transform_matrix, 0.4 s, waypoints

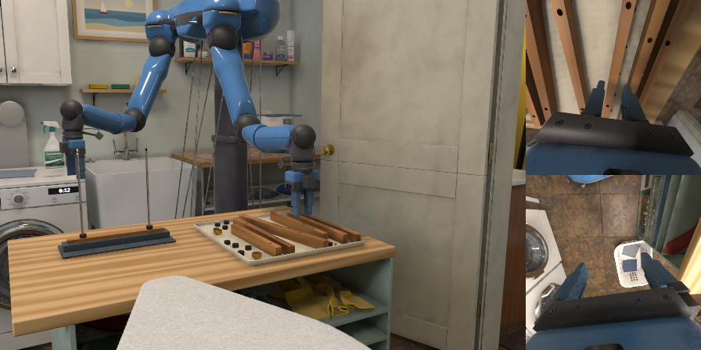R 561 -18 981, 0 0 -100, 7 100 0, 94. L 168 709 909, 0 0 -100, -97 24 0, 32. Base. Camera 1192 1666 1245, -66 -73 -16, -74 67 0
right matrix: -0.998 0.070 -0.003 0.561 0.070 0.998 0.000 -0.018 0.003 0.000 -1.000 0.981; gripper: 0.094
left matrix: -0.239 -0.971 0.001 0.168 -0.971 0.239 0.000 0.709 -0.001 -0.001 -1.000 0.909; gripper: 0.032
base: 0.000 0.000 0.000

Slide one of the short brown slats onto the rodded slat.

left matrix: -0.238 -0.971 0.000 0.169 -0.971 0.238 0.003 0.708 -0.003 0.001 -1.000 0.868
